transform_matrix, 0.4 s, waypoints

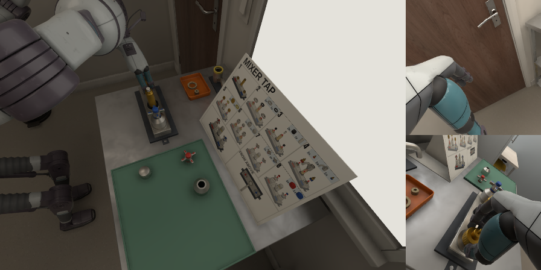R 727 -3 77, 2 1 -100, 3 -100 -1, 31, tips 22 34 153, 34 86 155, 10 85 155. L 705 476 204, 0 0 -100, -100 0 0, 119, tips 22 14 152, 30 -130 154, 6 -130 154. Base. Camera 691 -611 618, 23 47 -85, 91 -41 2
right matrix: 0.999 0.030 0.017 0.727 0.030 -1.000 0.007 -0.003 0.017 -0.006 -1.000 0.077; gripper: 0.031; thumb: 0.022 0.034 0.153; index: 0.034 0.086 0.155; middle: 0.010 0.085 0.155
left matrix: 0.001 -1.000 -0.002 0.705 -1.000 -0.001 0.000 0.476 0.000 0.002 -1.000 0.204; gripper: 0.119; thumb: 0.022 0.014 0.152; index: 0.030 -0.130 0.154; middle: 0.006 -0.130 0.154
base: 0.000 0.000 0.000

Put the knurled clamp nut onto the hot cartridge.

right matrix: 0.932 -0.362 0.008 0.728 -0.362 -0.932 0.003 -0.003 0.007 -0.006 -1.000 0.077; gripper: 0.016; thumb: 0.024 0.053 0.148; index: 0.033 0.074 0.153; middle: 0.009 0.075 0.151
left matrix: 0.001 -1.000 -0.001 0.706 -1.000 -0.001 -0.001 0.475 0.001 0.001 -1.000 0.205
